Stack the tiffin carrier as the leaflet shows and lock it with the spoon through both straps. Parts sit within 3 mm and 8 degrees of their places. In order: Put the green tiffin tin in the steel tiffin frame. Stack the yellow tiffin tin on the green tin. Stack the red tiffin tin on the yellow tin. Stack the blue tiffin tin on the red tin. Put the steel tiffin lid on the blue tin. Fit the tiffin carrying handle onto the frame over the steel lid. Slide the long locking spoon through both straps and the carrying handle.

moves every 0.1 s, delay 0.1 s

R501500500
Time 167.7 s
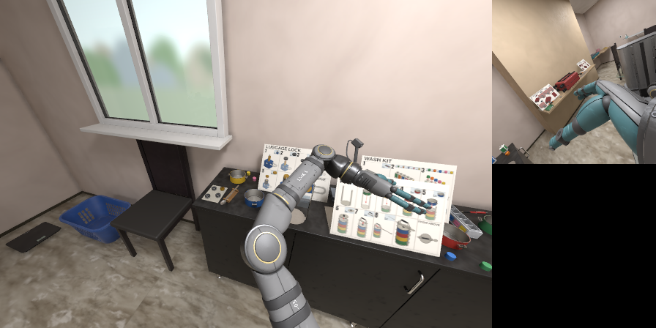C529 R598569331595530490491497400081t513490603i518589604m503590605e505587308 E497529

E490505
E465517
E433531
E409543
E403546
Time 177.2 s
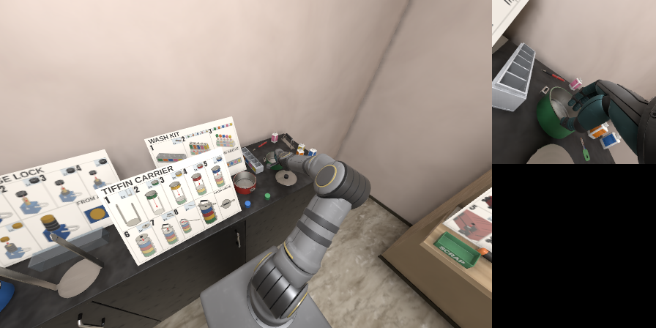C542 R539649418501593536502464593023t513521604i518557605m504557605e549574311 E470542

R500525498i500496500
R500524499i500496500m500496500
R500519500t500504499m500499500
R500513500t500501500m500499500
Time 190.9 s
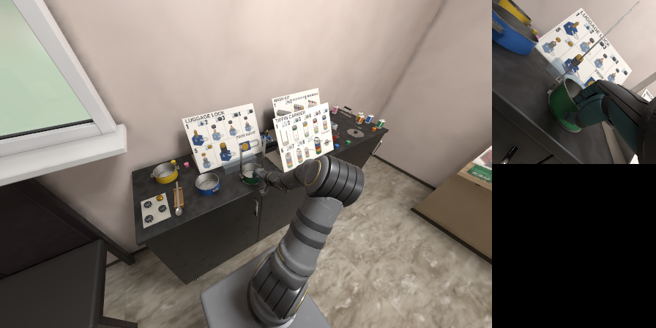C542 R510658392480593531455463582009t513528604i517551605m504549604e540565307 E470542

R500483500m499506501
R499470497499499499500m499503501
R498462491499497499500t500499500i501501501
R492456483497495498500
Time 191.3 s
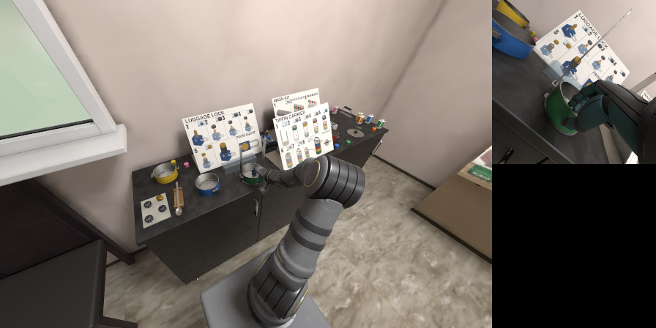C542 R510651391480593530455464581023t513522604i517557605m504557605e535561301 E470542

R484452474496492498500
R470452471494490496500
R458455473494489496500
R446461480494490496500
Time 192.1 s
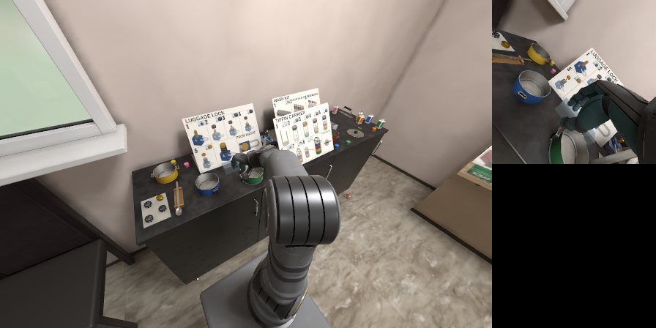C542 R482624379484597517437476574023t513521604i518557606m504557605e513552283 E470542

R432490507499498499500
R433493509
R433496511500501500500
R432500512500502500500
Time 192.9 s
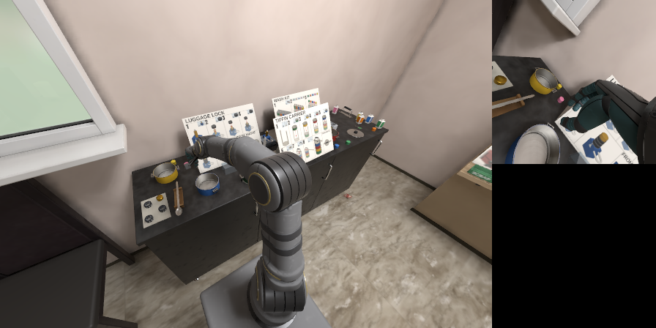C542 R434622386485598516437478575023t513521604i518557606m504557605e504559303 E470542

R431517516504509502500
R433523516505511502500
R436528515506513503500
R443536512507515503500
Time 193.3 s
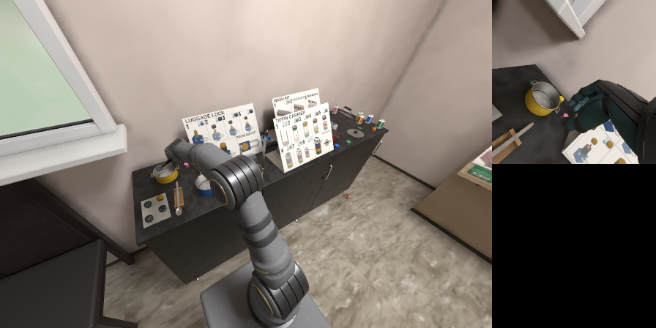C542 R410628391485597521446474580023t513521604i518557606m504557605e482570307 E470542

R453543508508516504500
R467545504507514503500
R483540502506509502500
R495529502
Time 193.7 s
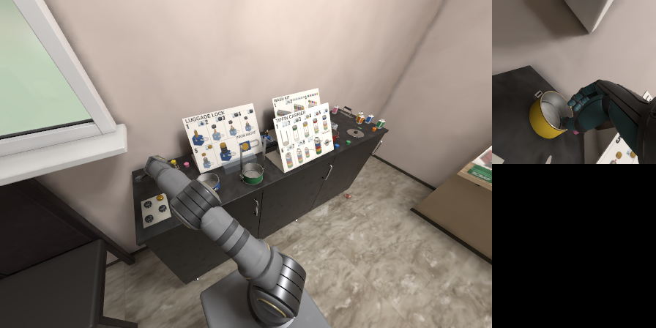C542 R394643394486594531461466586023t513521604i518557606m504557605e464587303 E470542

hold
R502506502
hold
hold
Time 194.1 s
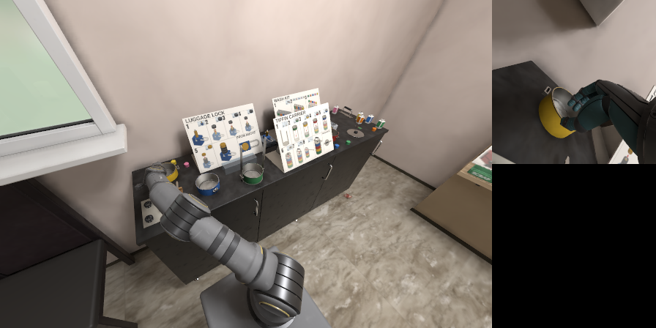C542 R393648394486593533463464586023t513521604i518557606m504557605e462589302 E470542

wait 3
R502499501
hold
R502499501
hold
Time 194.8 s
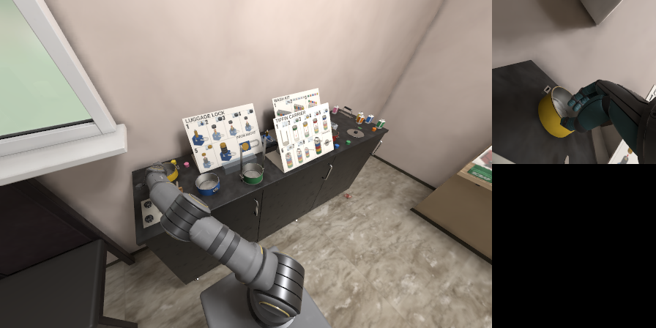C542 R394648395487593533463464586023t513521604i518557606m504557605e462589302 E470542

hold
R501508501t500505500i500494500m500495500
R501517501
R501524501t500503500i500497499m500498500
R501524501500501501500t500505499i499495499m500499500
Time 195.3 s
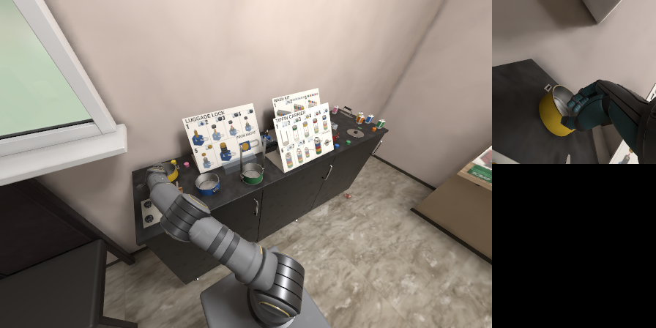C542 R394652395487593533463464586015t513525604i518553606m504553605e461592302 E470542

R501519500t500501500i500499500m500499500
R501513501t500504499i500497499
Rt501509498i500494498m500496499
Rt500500501i500501500m500499500
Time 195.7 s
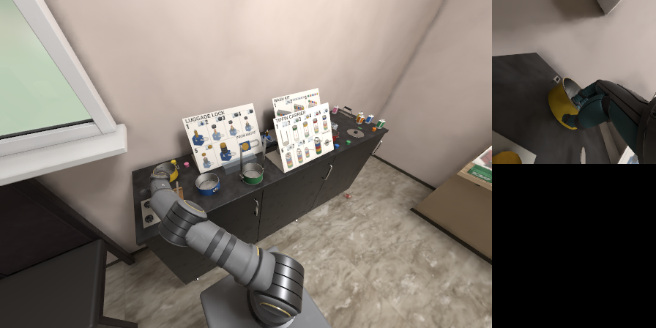C542 R394658395486593533464464586010t513528604i518549605m504552605e459595302 E470542

R501500500t500497501i500503501
Rt499495501i500505501
R500500500i500502500
hold
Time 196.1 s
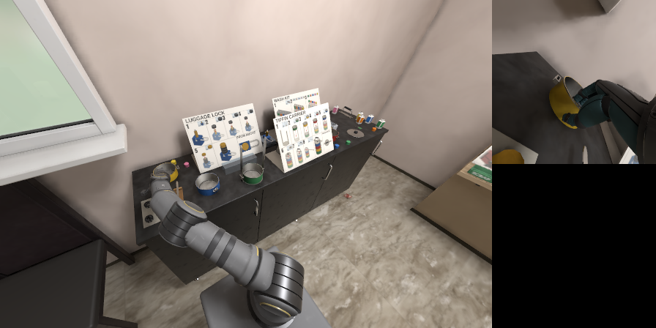C542 R394659395486593533464464586012t513527604i518552605m504551605e459595301 E470542

hold
Rt501508499i500496500m500495500
Rt501509499m500493498
Rt501508499i500495499m500493497
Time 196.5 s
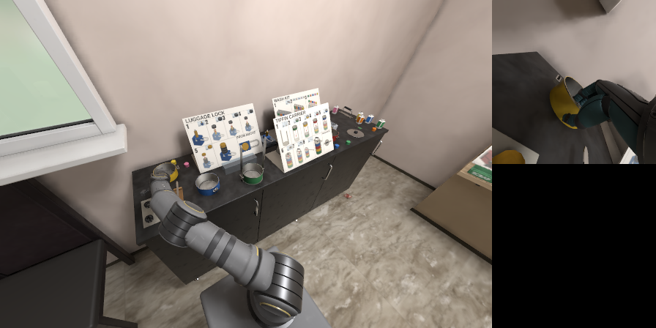C542 R394659395486593533464464586004t513532604i518549605m504548605e459596302 E470542

Rt500505499i500494498m500495497
Rt500507499i500494499m500493497
Rt500510498m501493497
Rt500511497i500495499m501493496
Rt500514495i499492497m501492495
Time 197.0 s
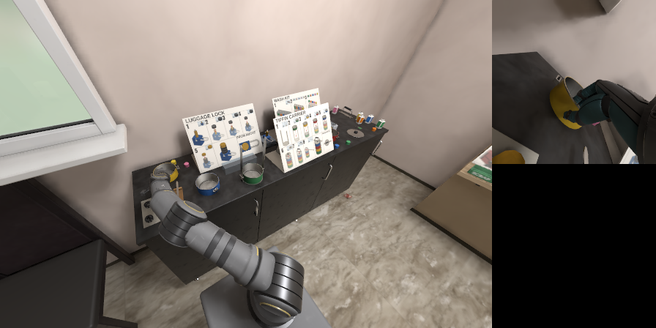C542 R394659395486593533464464586000t514533605i518547605m504545604e459596302 E470542

Ri499491496
Rt499513495
hold
hold
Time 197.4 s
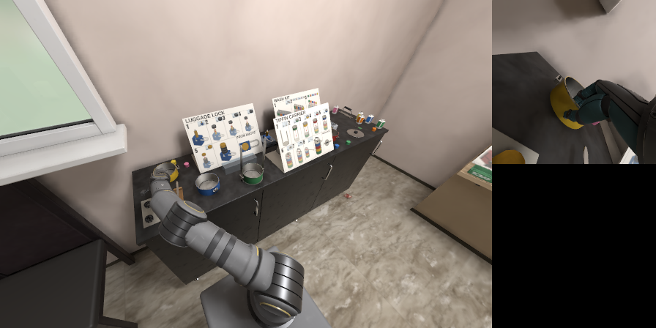C542 R394659395486593533464464586000t514534605i518546605m505544603e459596302 E470542

R501486501
R502472501
R507456501500499500500
R514449500
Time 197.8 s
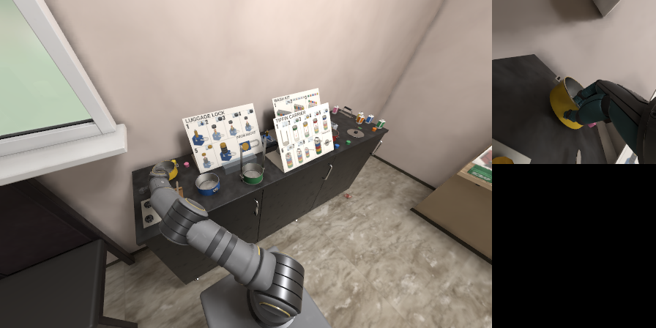C542 R394651395486593533464464586000t513534605i518546605m505544603e461591302 E470542

R529444501
R542442501500499500500
R554443502500499500500
R560446501500498500500
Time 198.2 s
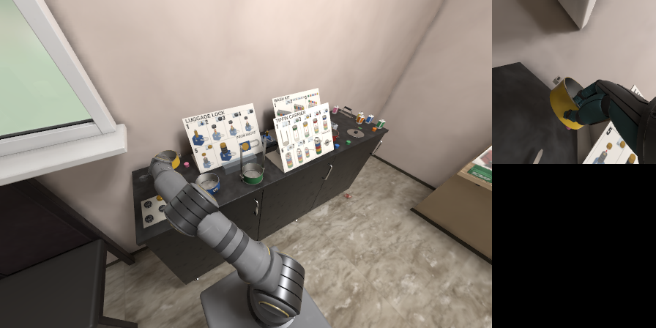C542 R407632395486593533463464586000t513534605i518546605m505544603e472574300 E470542

R564450501
R566453501
R568456501500499500500
R569458501
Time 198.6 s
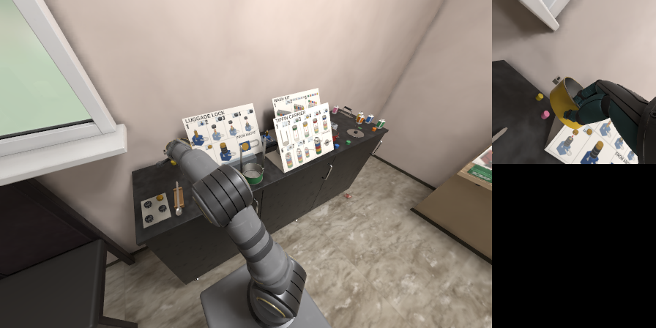C542 R429616395485593533462464585000t513534605i518546605m505544603e491560296 E470542

R570460501
R571462500499499500500
R572465500
R574468500500499500500
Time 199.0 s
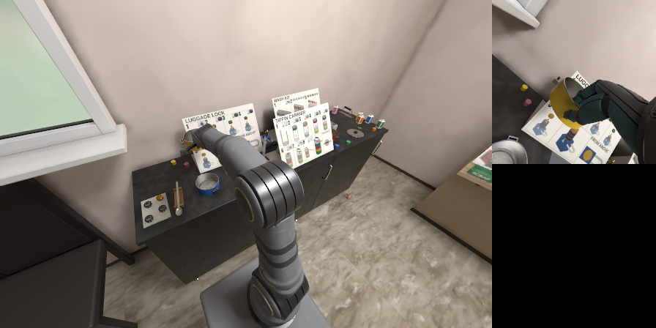C542 R453602394485593532461464585000t513534605i518546605m505544603e508554290 E470542

R575471500500499500500
R576474500
R577479500500498499500
R577484500
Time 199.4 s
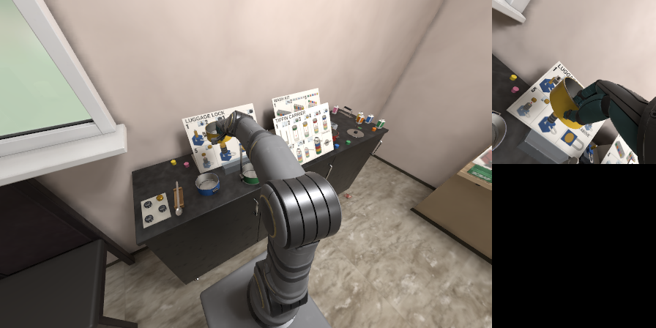C542 R479593394484593532460464584000t513534605i518546605m505544603e514552281 E470542

R577493499
R573500498500499500500
R560508498
R543511498
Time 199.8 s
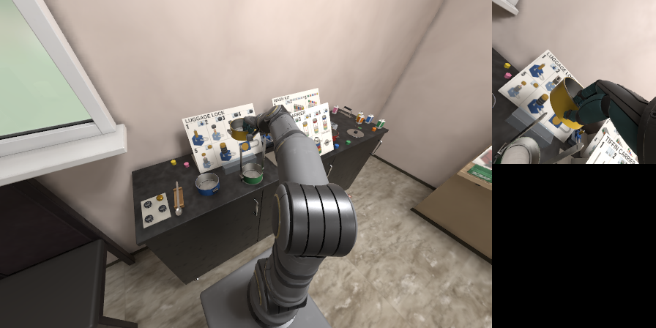C542 R504592393484593532459464584000t513534605i518546605m505544603e517552280 E470542

R524509500
hold
hold
hold
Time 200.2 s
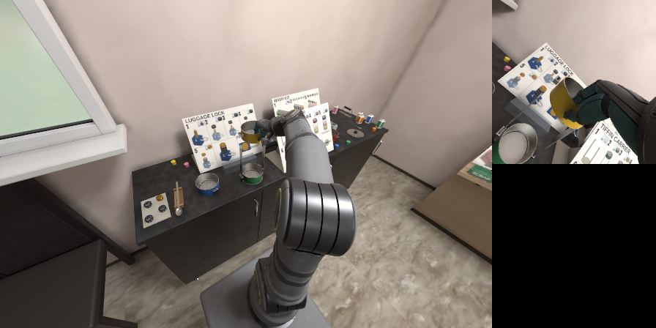C542 R511595392484593532458464584000t513534605i518546605m505544603e517552280 E470542

hold
hold
R499500500
R498500500
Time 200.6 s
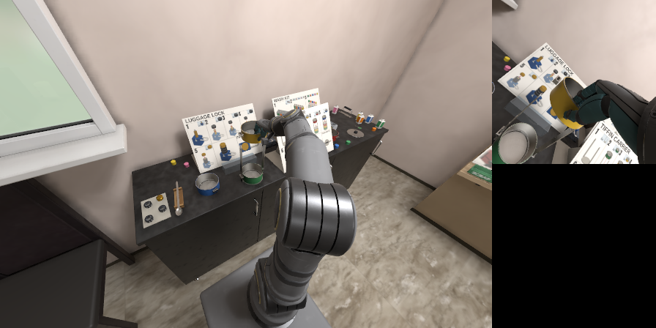C542 R510595392484593532458464584000t513534605i518546605m505544603e517552280 E470542

hold
hold
hold
R500508500500501502500
R500517500499501503500
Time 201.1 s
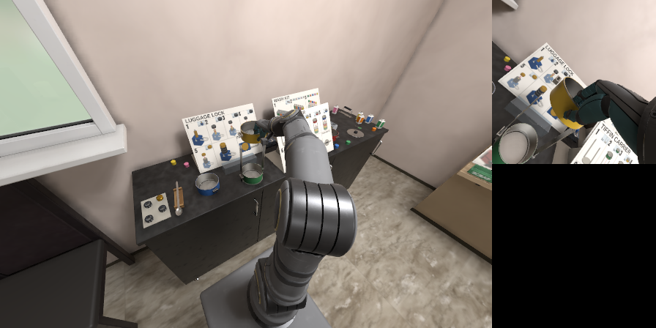C542 R510595392484593532458464584000t513534605i518546605m505544603e517552280 E470542

R501526500
R501528501
R501525500
R500520500
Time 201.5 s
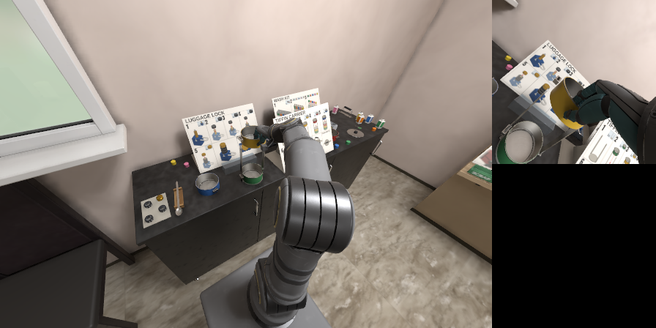C542 R510603392482593531460464584000t513534605i518546605m505544603e517552282 E470542

R500515500
R499512501
R500508501
hold
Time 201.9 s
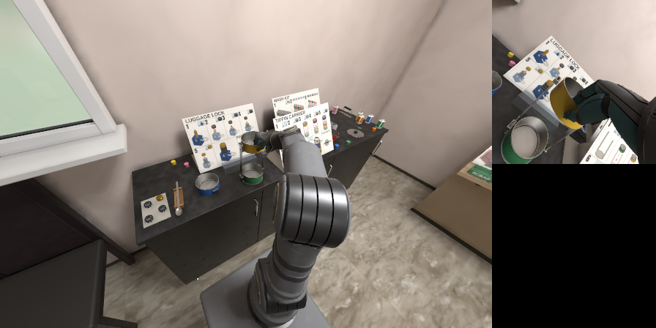C542 R510609392482593531460464584000t513534605i518546605m505544603e517552283 E470542

R500501500
hold
hold
R500512501
R500526501
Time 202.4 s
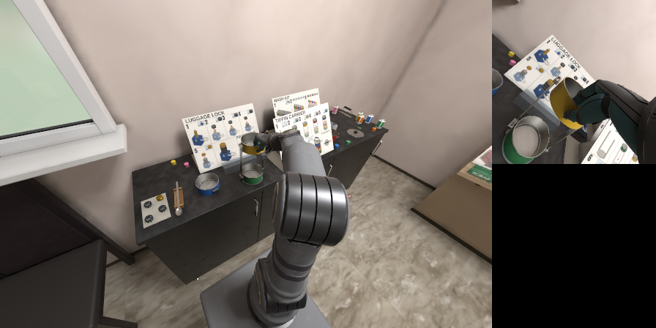C542 R510609392482593531460464584000t513534605i518546605m505544603e517552284 E470542

R500539501
R500543500
R500545500
R500546500
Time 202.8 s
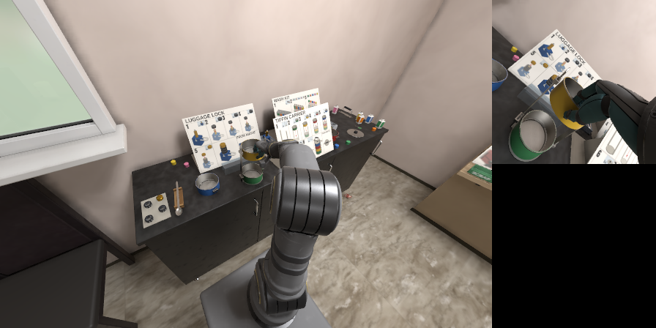C542 R510622392482593531460464584000t513534605i518546605m505544603e516553290 E470542

R500546500
R500545500
R500538500
R500531500
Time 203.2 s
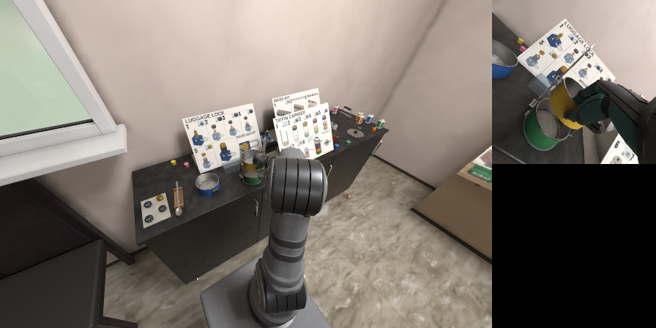C542 R510638392482593531460464584000t513534605i518546605m505544603e515556299 E470542

R500520500500500501500
R500514500
R500507500
hold
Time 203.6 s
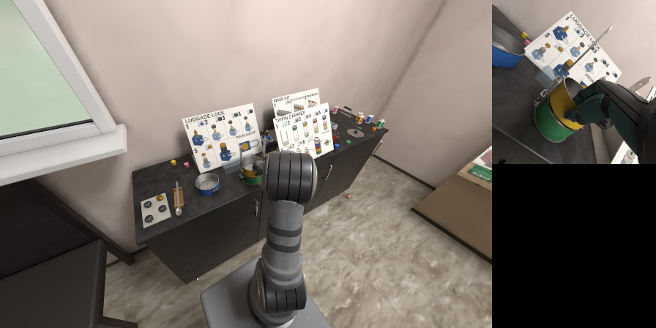C542 R510646392481593531460464585000t513534605i518546605m505544603e515558303 E470542

hold
hold
hold
R500499501t498503499i499494498m500498499
